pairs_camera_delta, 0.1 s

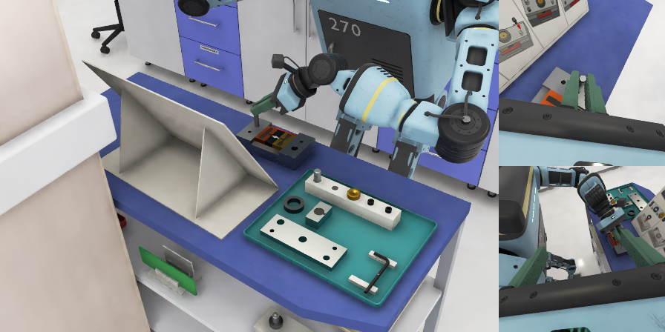R -1 -473 1356, 64 73 -22, -71 46 -54, 110. L 19 -139 1352, -74 35 57, 27 -63 73, 10. Base. Camera 839, -6 -77 -63

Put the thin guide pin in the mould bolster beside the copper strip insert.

R: position x=+0 y=+0 z=+0 | L: position x=+0 y=+7 z=+4 rotation rx=-0.1 ry=+0.0 rz=-0.2 grip=-10 | base forward=+0 left=+0 turn_left=+0.0
